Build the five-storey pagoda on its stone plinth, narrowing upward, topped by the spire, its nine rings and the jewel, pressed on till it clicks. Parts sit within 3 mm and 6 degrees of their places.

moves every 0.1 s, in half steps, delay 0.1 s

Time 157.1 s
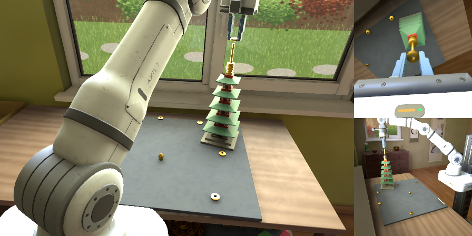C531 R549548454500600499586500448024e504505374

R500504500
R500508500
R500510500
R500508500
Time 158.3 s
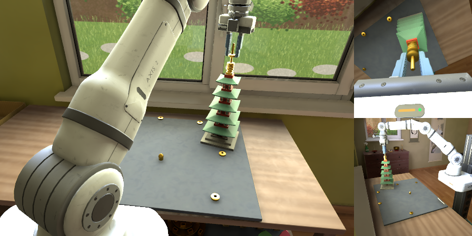C531 R549564454500600499586500448024e503503373

R500512500
hold
hold
R500502500500500500512
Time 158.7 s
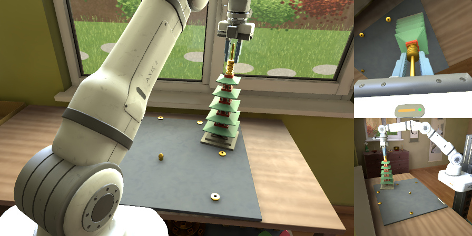C531 R549567454500600499586500448024e503503373

hold
hold
hold
R499496499
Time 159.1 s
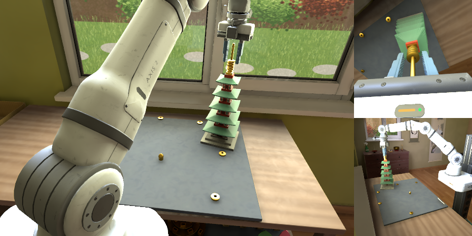C531 R549567454500600499586500448036e503503373

R500480500
R500462500
R500436500
R500418497
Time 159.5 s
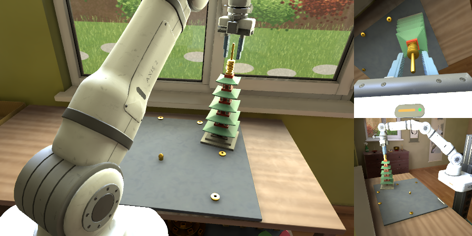C531 R549559454500600499586500448036e503503373

R500424494500498500500
R498448489500496500500
R493490468501490501500
R488526444503484500500
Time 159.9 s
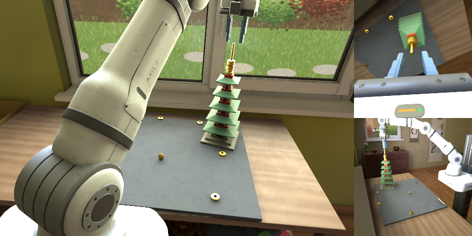C531 R549549451500600500587500451036e502501371

R483552424504480499500
R481568418504478499500
R482578420503476500500
R484582421503474500500
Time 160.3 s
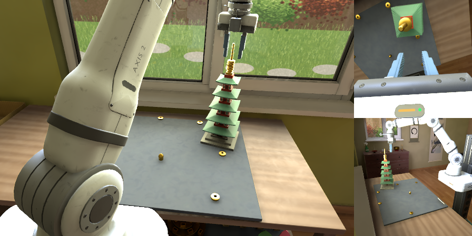C531 R546562435500600503594501466036e496487356

R483584424504474499500
R483584424504476499500
R483584424503476500500
R485584425504476502500
